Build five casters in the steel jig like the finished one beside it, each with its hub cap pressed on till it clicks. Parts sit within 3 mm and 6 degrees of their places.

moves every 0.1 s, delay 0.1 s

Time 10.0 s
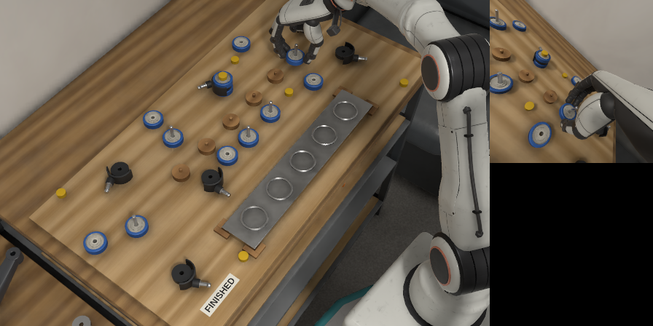C555 R535780535500600500411500546042t522535676i534598678m509598678r486560580l469559572e592685426

R530476459499488500500
R535489452499486500500
R535499452498486500500
R533501454498486499500
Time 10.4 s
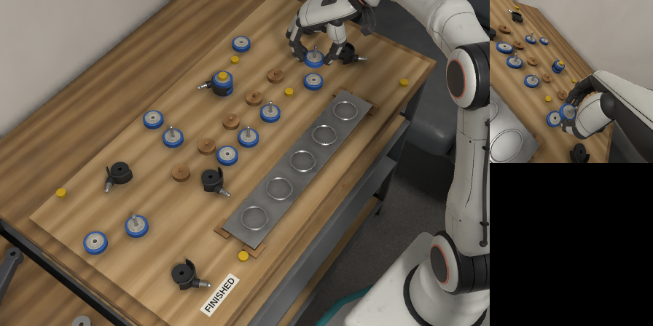C555 R549772517499600502404499529042t522535676i534598678m509598678r486560580l469559572e598676412

R527505462498488499500
R519513473498492499500
R512517483497494499500
R506513491
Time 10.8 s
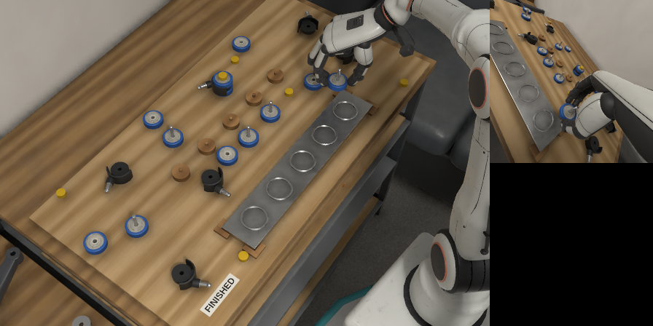C555 R559776503499600502401499514042t522535676i534598678m509598678r486560580l469559572e601674407

R503508495
hold
R501500499
hold
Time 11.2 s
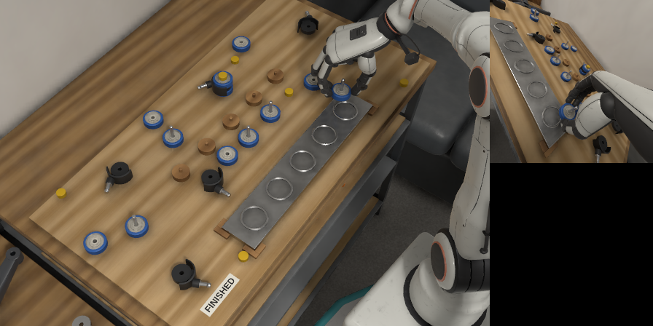C555 R560779501500600499401500512042t522535676i534598678m509598678r486560580l469559572e601674408

hold
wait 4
R501500496
R503502492
R505504488
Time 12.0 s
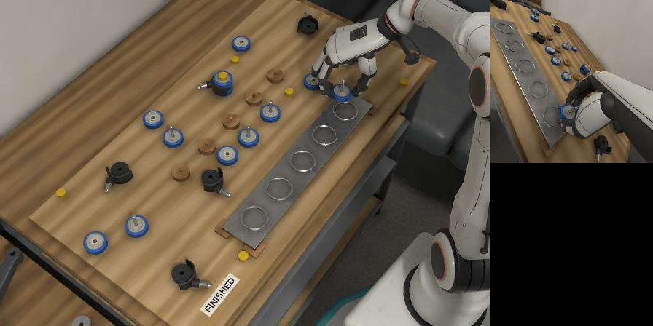C555 R561779500500600499401500512042t522535676i534598678m509598678r486560580l469559572e601674407

R505505486
R505507487
R505509489
R503509493
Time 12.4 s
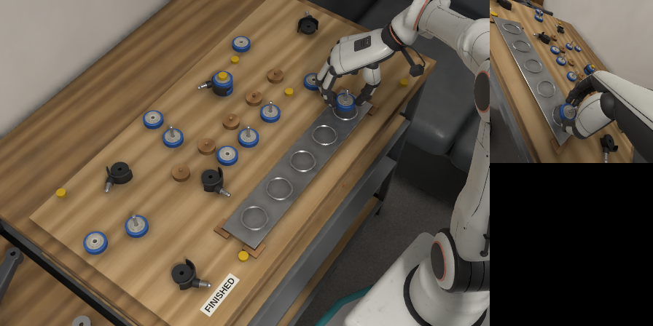C555 R563783494500600500401500512042t522535676i534598678m509598678r486560580l469559572e602673403

R501509497
R500507499
R500503500
R500501500
